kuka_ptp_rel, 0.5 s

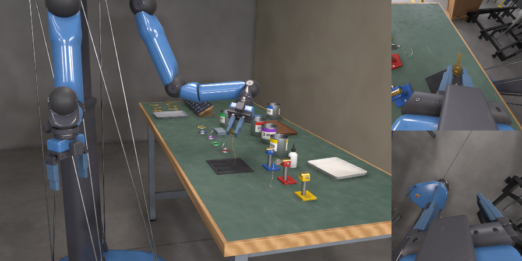R joints 46 0 114 0 -115 -46, 319 -463 982, 0 0 -100, 0 -100 0, 94. L joints 16 17 81 52 -106 -84, 526 169 998, 2 -78 -63, -99 -12 12, 22. Torso joints 804. Base. Camera 1154 -1219 1427, -48 84 -27, 87 50 1

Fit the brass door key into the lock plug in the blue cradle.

L: PTP_REL {A1 3.61, A2 -3.25, A3 -4.46, A4 15.21, A5 8.69, A6 17.96}
L: GRIP(0.0)
